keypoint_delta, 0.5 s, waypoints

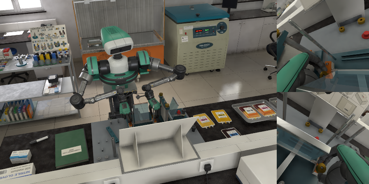R -111 1105 1408, 12 99 1, 16 -1 -99, 20, tips 10 29 124, 26 62 126, 7 66 126, -10 43 56, -22 42 51. L 68 1105 1445, -6 100 7, -67 -9 74, 21, tips 15 -28 125, 24 -65 125, 6 -65 125, -10 -40 58, -22 -40 53. Base. Camera 1187, -2 52 85, 100 4 0

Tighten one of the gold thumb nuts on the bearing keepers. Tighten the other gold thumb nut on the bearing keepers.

R499500500497501512500501487t502493500i499511499m500506499r500500503l500499503 L500499500493500507508502491t500507499i500494500m500494500r500500503l501500503 B500500500
